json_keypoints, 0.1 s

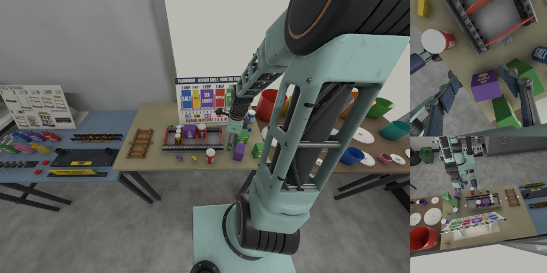R 398 -26 917, 0 0 -100, 94 -34 0, 86. Base. Camera -4 130 1477, 62 -4 -78, -7 -100 0
{"arm": {"points": [397.7, -25.9, 1036.6, 347.9, -8.4, 916.6, 447.2, -44.2, 916.6]}, "base": [0.0, 0.0, 0.000]}

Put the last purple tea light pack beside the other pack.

{"arm": {"points": [395.0, -35.7, 1036.6, 345.1, -18.3, 916.6, 444.5, -54.1, 916.6]}, "base": [-0.2, -0.1, 0.000]}
